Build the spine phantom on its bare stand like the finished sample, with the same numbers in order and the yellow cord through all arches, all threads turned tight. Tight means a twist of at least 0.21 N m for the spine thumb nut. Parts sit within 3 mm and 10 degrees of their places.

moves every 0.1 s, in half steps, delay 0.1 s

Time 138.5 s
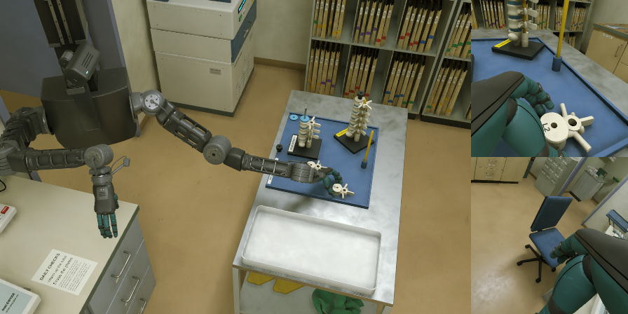C546 R388819483503600498509497400096t515488623i521606624m504606625r487607622e296788527 L593892576557578474458501409063t515492624i524414625m506414625r490460566e469851595

hold
Lt500495500i500505500m500505500
hold
Lt500495500i500505500m500505500
Lt500495500i500505500m501505500
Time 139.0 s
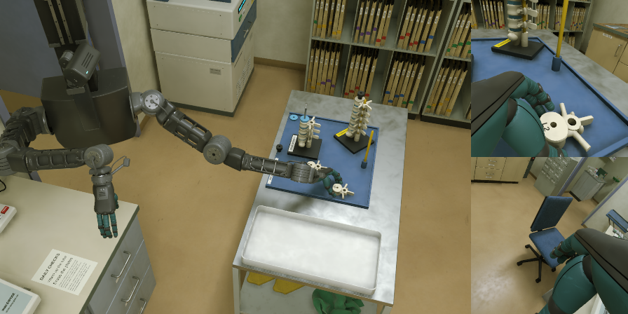C546 R388819483503600498509497400096t515488623i521606624m504606625r487607622e296788527 L594892576557578474458501409055t515488624i524419625m506418625r490460566e469851595

Li500505500m501505500
Lt500496500i500505500m500505500
Lt500496500i500505500m500505500
Lt500496500i500505500m500505500
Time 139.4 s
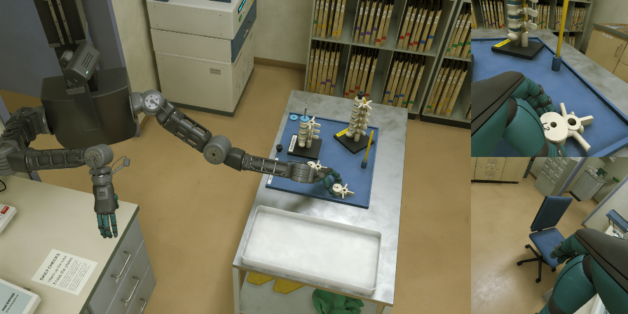C546 R388819483503600498509497400096t515488623i521606624m504606625r487607622e296788527 L594892576557578474458501409044t515483624i524425625m506424625r490460566e469851595

Lt500496500i500502500m500505500
Lt500498500m500501500
Lt500492499i499503499m500502499r500500499
Lt501486498i499506499m500505498r500500497
Lt501485497i499507499m500506498
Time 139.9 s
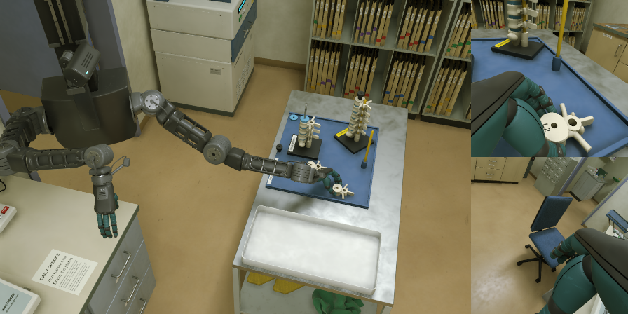C546 R388819483503600498509497400096t515488623i521606624m504606625r487607622e296788527 L594892576557578474458501409041t515482624i524427625m507426625r490460565e469851595

Lt501485497i499508499m500507498r500500497
Lm499508498r500500497
hold
Lr500500497
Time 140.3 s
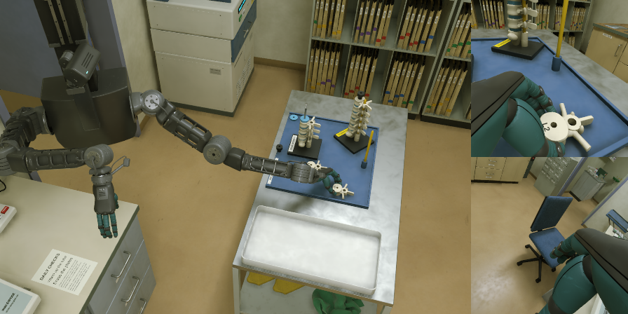C546 R388819483503600498509497400096t515488623i521606624m504606625r487607622e296788527 L594892576557578474458501409039t515481624i523427625m506427625r490460561e469851595

L500498500
L500484500m500507498r500499497
L498464502
L497444506
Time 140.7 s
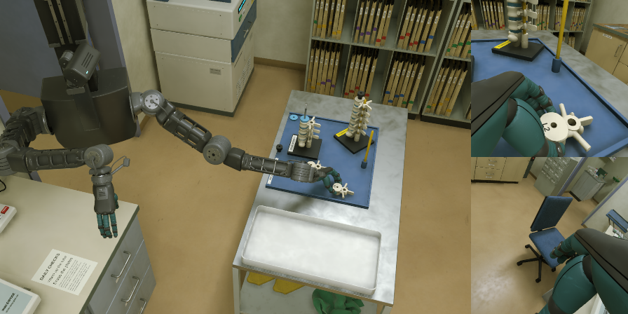C546 R388819483503600498509497400096t515488623i521606624m504606625r487607622e296788527 L593889576558578474458501409039t515481624i523427625m506427625r490459558e468851594

L492432515r500499498
L484424536
L478422555500498500500
L475426569
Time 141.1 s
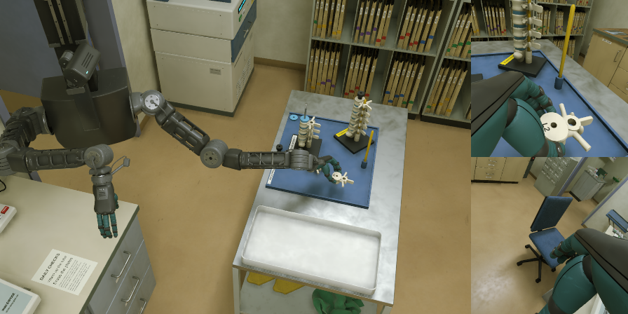C546 R388819483503600498509497400096t515488623i521606624m504606625r487607622e296788527 L591875581558578474458500409039t515481624i523427625m506427625r490458556e466854592

L478428575500498500500
L481428581500498500500
L483428580500498500500
L485426578
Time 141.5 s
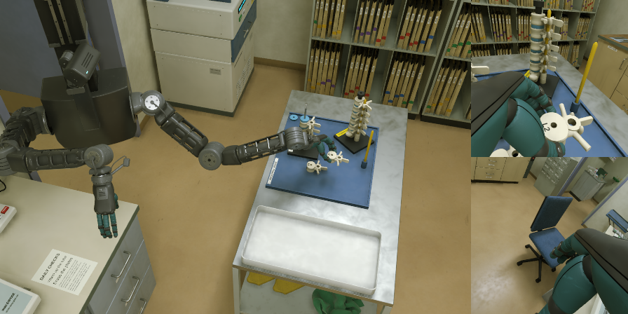C546 R388819483503600498509497400096t515488623i521606624m504606625r487607622e296788527 L586860597558578475460500409039t515481624i523427625m506427625r490458556e463858593

L486426576500498500500
L488424576
L488424576
L484424576500498500500
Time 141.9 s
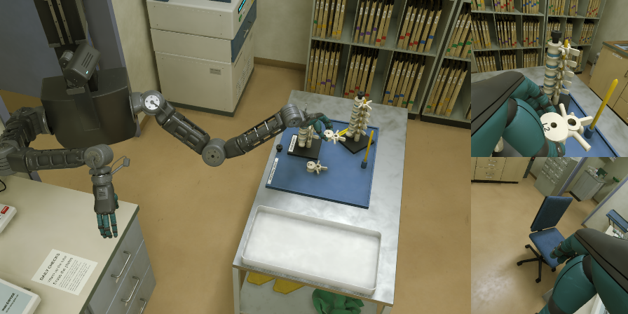C546 R388819483503600498509497400096t515488623i521606624m504606625r487607622e296788527 L583842616558577475460500408039t515481624i523427625m506427625r490458556e468855597

L482426576t500485497r500499500
L479432579
L473436581
L465444584
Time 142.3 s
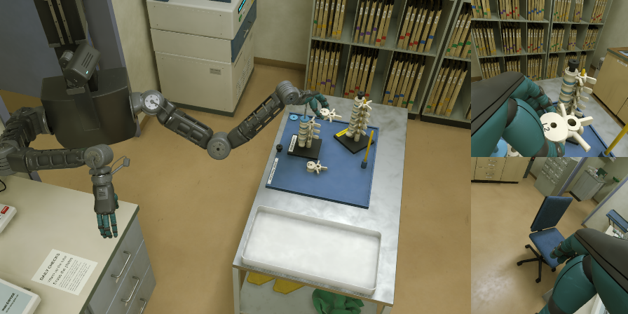C546 R388819483503600498509497400096t515488623i521606624m504606625r487607622e296788527 L578828632558577476461500408039t515481624i523427625m506427625r490457556e473849601

L459456585e515490528
L456474579
L455488569
L461498551
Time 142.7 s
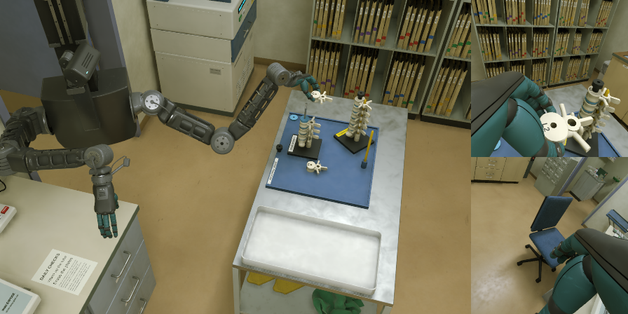C546 R388819483503600498509497400096t515488623i521606624m504606625r487607622e296788527 L569821649558577476461500408039t514481624i523427625m506427625r490457556e475848605

L473504533
L486506516
hold
L500500500
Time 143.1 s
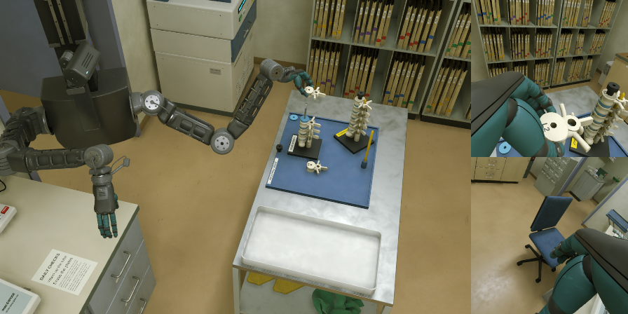C546 R388819483503600498509497400096t515488623i521606624m504606625r487607622e296788527 L565822653558577476461500408039t514481624i523427625m506427625r490457556e474849605

hold
L500500498
L496500486
L493502473
L489504459500500498500
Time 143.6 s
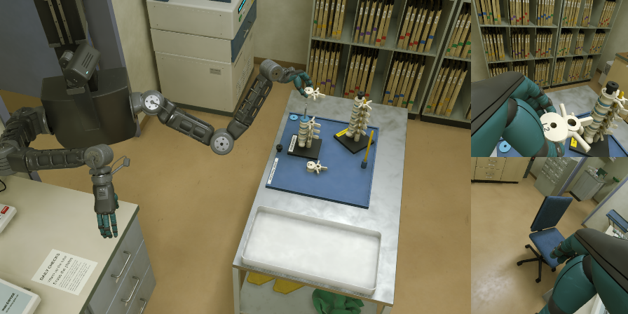C546 R388819483503600498509497400096t515488623i521606624m504606625r487607622e296788527 L564822651558578476461500408039t514481624i523427625m506427625r490457556e473850604

L489504455
L490506463502500498500
L493506477
L497506488
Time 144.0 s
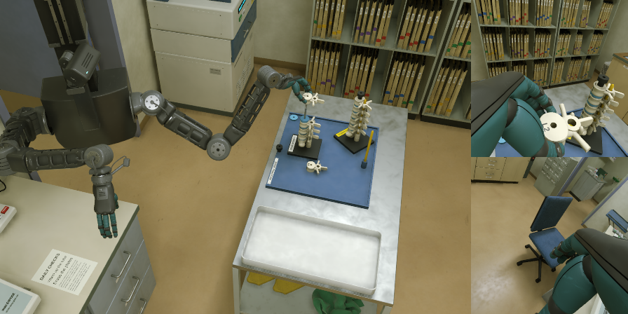C546 R388819483503600498509497400096t515488623i521606624m504606625r487607622e296788527 L563823643559577476461502408039t514481624i523427625m506427625r490457556e471853601

L500506498
L500508500
L500508500
L500508500
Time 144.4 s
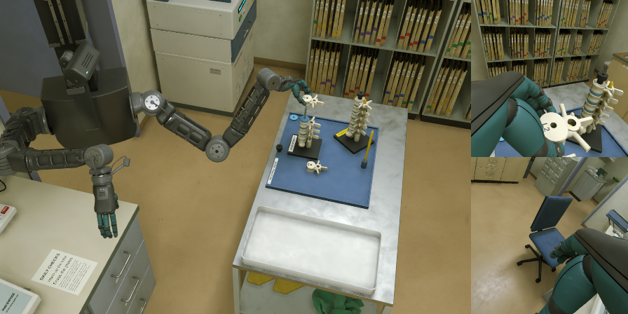C546 R388819483503600498509497400096t515488623i521606624m504606625r487607622e296788527 L562825643559577476461502408039t514481624i523427625m506427625r490457556e469854600

L500508500
L500506500
hold
hold
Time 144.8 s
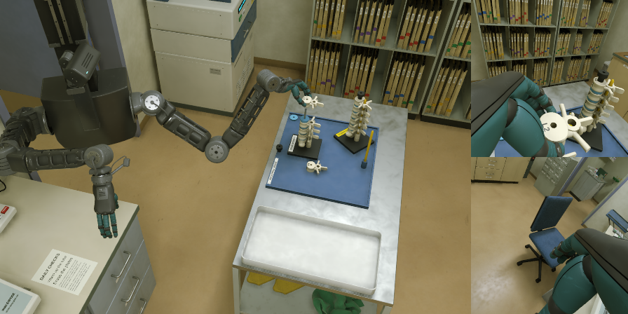C546 R388819483503600498509497400096t515488623i521606624m504606625r487607622e296788527 L562826643559577476461502408039t514481624i523427625m506427625r490457556e469855599

hold
L500508500
L500520502
L500538500
L500552500e477530496
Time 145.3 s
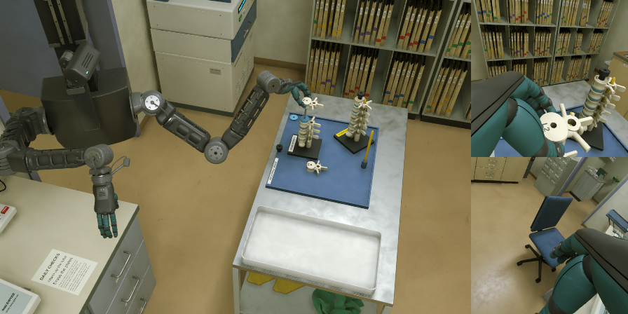C546 R388819483503600498509497400096t515488623i521606624m504606625r487607622e296788527 L562830643559577476461502408039t514481624i523427625m506427625r490457556e467857598

L500562500e473536497
L500564500
L500552500
L500536500
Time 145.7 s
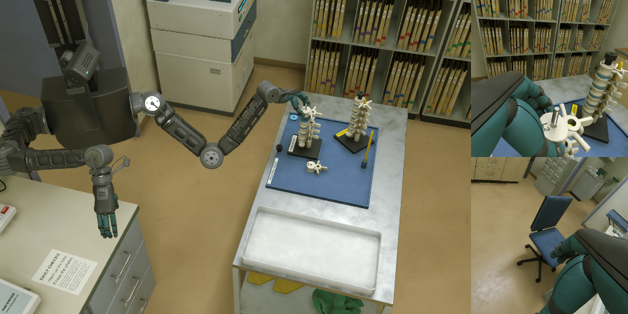C546 R388819483503600498509497400096t515488623i521606624m504606625r487607622e296788527 L562843643559577476461501408039t514481624i523427625m506427625r490457556e462864597

L500522500
L500516500
L500508500
hold
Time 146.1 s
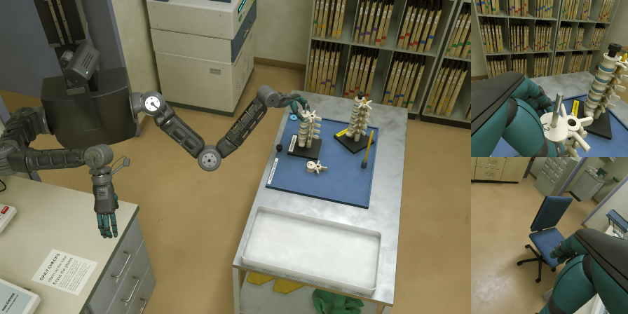C546 R388819483503600498509497400096t515488623i521606624m504606625r487607622e296788527 L562846643560577476461502408039t514481624i523427625m506427625r490457556e460865597

hold
Lt501493499i500504499m500503499
Lt501500500i500501500m500501500
Lt500502500i500498500m500498500
Lt500504500i500496500m500496500
Lt500509500i500488500m500488500r500501502
Lt500510500i500489500m500489500r500502506
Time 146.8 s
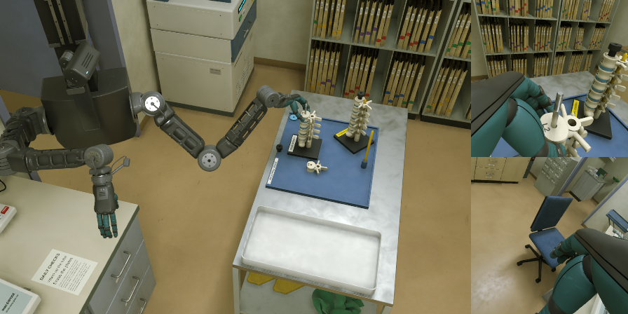C546 R388819483503600498509497400096t515488623i521606624m504606625r487607622e296788527 L562846643559577476461502408046t515485624i523424626m506424625r490457556e460865597

L500502500t500506500r500503507
Lr500502506
Lr500500504
Lr500500503
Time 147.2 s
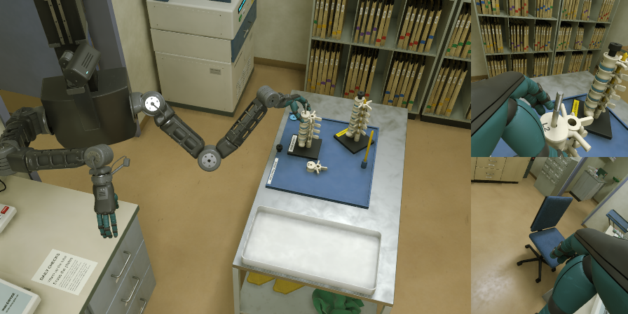C546 R388819483503600498509497400096t515488623i521606624m504606625r487607622e296788527 L562846643559577476461502408063t515492624i523414626m506414625r490460563e460866597

L496496502
L487488506
L475482509
L467478512
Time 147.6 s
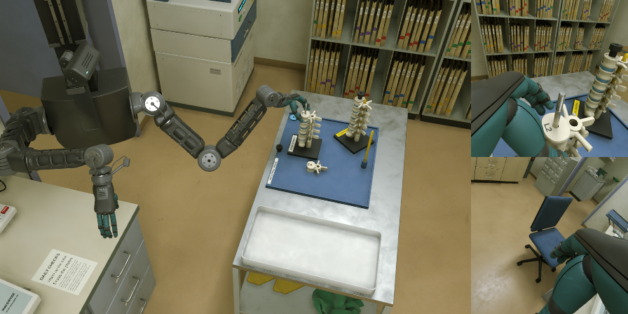C546 R388819483503600498509497400096t515488623i521606624m504606625r487607622e296788527 L561845643559577476461501408063t515492624i523414626m506414625r490460566e460865597

L458474517
L448466522
L448466522
L458474519e503500506
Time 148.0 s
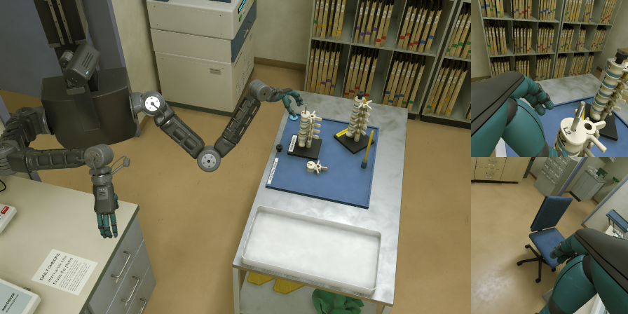C546 R388819483503600498509497400096t515488623i521606624m504606625r487607622e296788527 L552840647560577476461502408063t515492624i523414626m506414625r490460566e460865596

L473484511e501502508
hold
L498498502
L500500500
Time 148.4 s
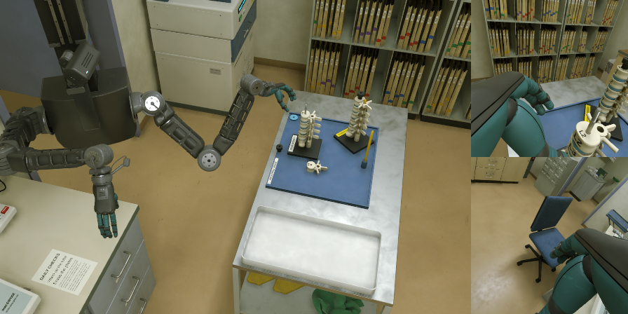C546 R388819483503600498509497400096t515488623i521606624m504606625r487607622e296788527 L546836649560577476461502408063t515492624i523414626m506414625r490460566e460866597

hold
Lt500501500i500499500m500501500
Lt500505501i498494501m500511498
Lt500512500i495487500m499533479
Lt501516499i494484498m500539461
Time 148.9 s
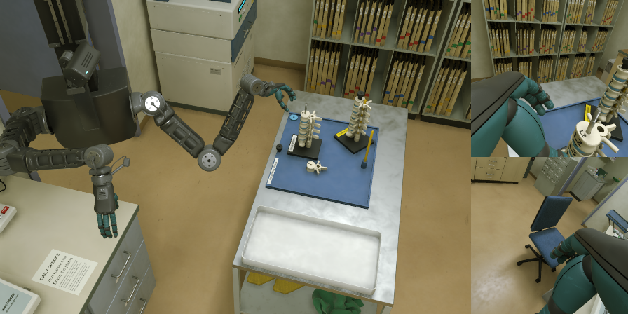C546 R388819483503600498509497400096t515488623i521606624m504606625r487607622e296788527 L546836649559577476461502408065t515496625i522410626m506422624r490460566e460865597

Lt501514498i494487497m501527459
Li496493498m501510474
Lt500504499
Lm500501494
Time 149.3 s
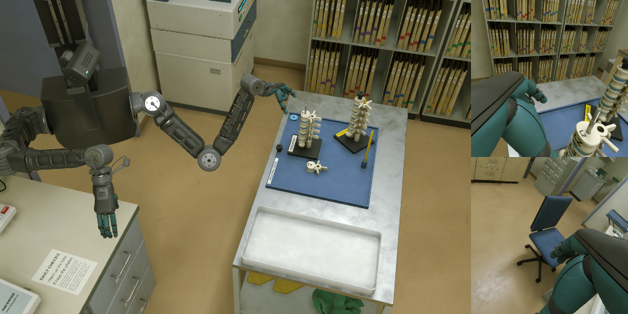C546 R388819483503600498509497400096t515488623i521606624m504606625r487607622e296788527 L546836649559577476461502408070t516511623i516395624m506456581r490460566e460865597

Lm500500496
hold
hold
Lm500500499
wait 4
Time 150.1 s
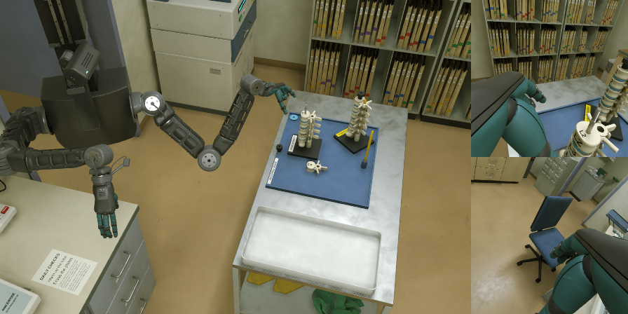C546 R388819483503600498509497400096t515488623i521606624m504606625r487607622e296788527 L546836649559577476461502408072t515512623i515394624m506457574r490460566e460865597

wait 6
L503510510500504502500t500485501i500516501
L506522521500512504500t500483499i500518498
L512532533503518506500t500485496i500515495
L512538539505524509500t500489490i501514483
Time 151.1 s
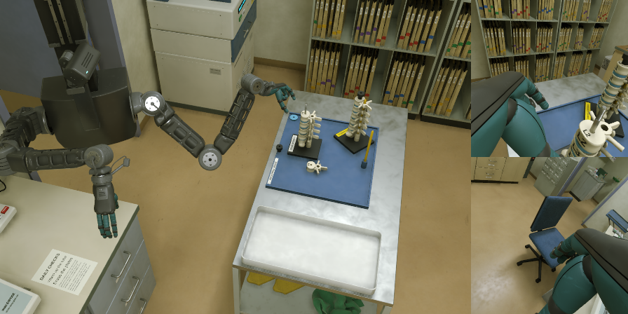C546 R388819483503600498509497400096t515488623i521606624m504606625r487607622e296788527 L547840653556579473455501411046t516496622i515413622m506457574r490460566e461865599

L515542541507528511500t500489485
L515542543507532511500t499494491i500503493
L513542541509532511500t500495492i500500497
L512540539509532511500t500498499i500501499
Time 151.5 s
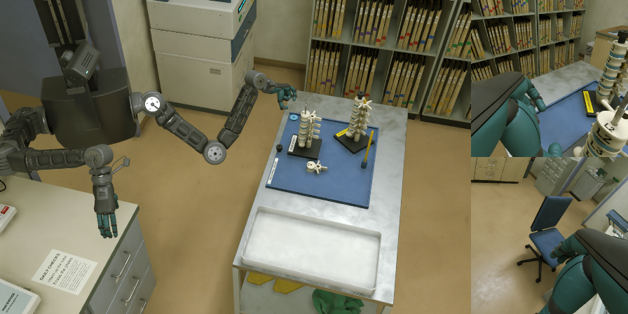C546 R388819483503600498509497400096t515488623i521606624m504606625r487607622e296788527 L549848660543584467438501421032t515486610i516421609m506457574r490460566e464865605

L512540537511532511500t500498497i500501498
L514538537511532509500t500498500i500503499
L514538537511532509500t500500499i500499500
L512536537511532509500i500499500
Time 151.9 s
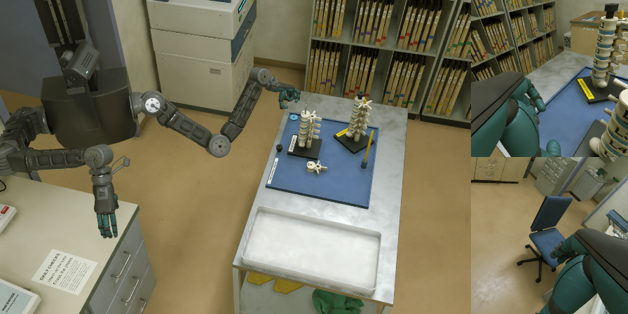C546 R388819483503600498509497400096t515488623i521606624m504606625r487607622e296788527 L552858669527590465419501441028t516483607i516424607m506457574r490460566e469863616

L512536535513532509500
L512538535513532507500
L512538535513532505500
L512538535515532504500
